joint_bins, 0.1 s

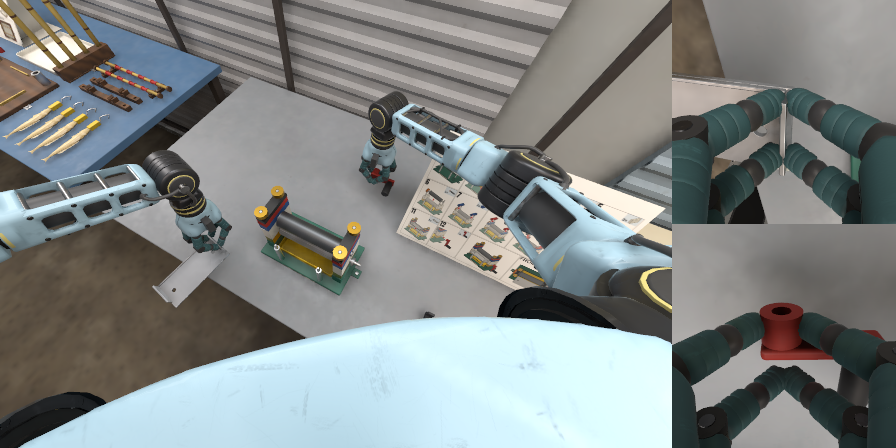R joints 56 28 -64 61 60 -82 155, 566 -226 69, 0 0 -100, -60 -80 0, 15, tips 19 -17 129, 19 14 129, -19 5 130, -19 -5 130. L joints 80 49 -106 101 -101 76 6, 433 227 102, -8 10 -99, 64 -76 -13, 0, tips 19 8 130, 19 -6 129, -19 -7 129, -19 6 129. Torso joints 841. Base. Camera 118 -13 672, 46 -10 -88, -21 -98 0

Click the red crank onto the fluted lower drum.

128 128 128 128 128 128 128 0 128 128 128 128 128 128 128 128 128 128 128 128 128 133 130 138 130 125 172 0 128 128 128 128 128 128 128 128 128 128 128 128 128 128 128 128
